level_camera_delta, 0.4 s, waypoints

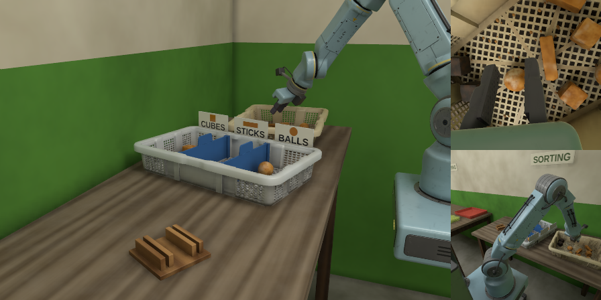R 183 269 1320, -46 79 41, 67 0 74, 29. Base. Camera 374, 0 30 95, 100 0 0

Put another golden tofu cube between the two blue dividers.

R526557529500500500500 B500500500
